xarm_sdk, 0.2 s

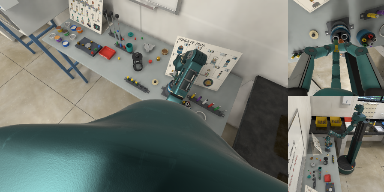R 549 -78 1036, 0 0 -100, -89 -47 0, 8, tips 0 -11 152, 12 7 152, -10 6 152. Base. Head 15 67. Camera 87 15 1688, 38 10 -92, 25 -97 0
arm.set_servo_cartesian([548.8, -78.4, 1036.2, -179.9, 0.2, -62.3])
arm.set_gripper_position(48)
arm.move_thumb(0.0, -11.5, 151.6)
arm.move_index(12.3, 7.1, 152.0)
arm.move_middle(-10.2, 5.9, 152.2)
base.move(0.0, 0.0, 0.0)
head.move(14.5, 66.6)

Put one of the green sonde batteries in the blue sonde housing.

arm.set_servo_cartesian([548.9, -76.7, 1031.1, -182.2, -0.8, -62.3])
arm.set_gripper_position(0)
arm.move_thumb(0.0, 2.4, 144.4)
arm.move_index(-7.1, -4.6, 139.6)
arm.move_middle(9.1, -5.7, 139.0)
base.move(0.1, 0.0, 0.0)
